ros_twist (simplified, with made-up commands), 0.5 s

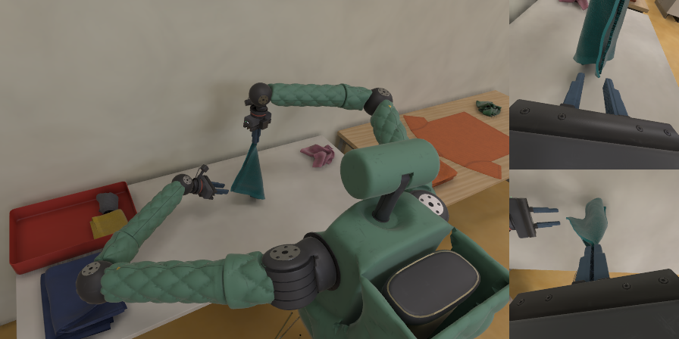R 710 -10 1187, 0 0 -100, 26 -96 0, 3. L 715 126 952, 0 -89 -45, -100 0 1, 32. Base. Camera -257 600 1990, 64 -41 -65, -48 -88 9

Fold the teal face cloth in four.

right_twist: {linear: {x: 0.000, y: 0.000, z: 0.000}, angular: {x: 0.00, y: 0.00, z: 0.00}}
right_gripper: {position: 0.004}
left_twist: {linear: {x: 0.006, y: -0.056, z: -0.022}, angular: {x: 0.00, y: 0.00, z: 0.00}}
left_gripper: {position: 0.032}
cmd_vel: {linear: {x: 0.000, y: 0.000}, angular: {z: 0.000}}
